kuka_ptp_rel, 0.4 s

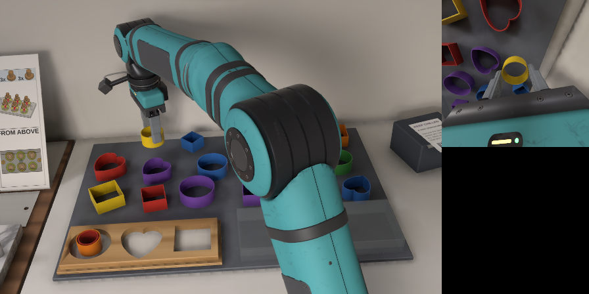R joints -18 26 75 0 78 92, 872 266 82, 0 0 -100, 96 28 0, 52. Camera -168 233 734, 82 -10 -57, -16 -99 -6

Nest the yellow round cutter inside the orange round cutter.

PTP_REL {A1 -5.85, A2 -7.18, A3 10.60, A4 0.32, A5 -3.41, A6 -12.36}
GRIP(42.3)
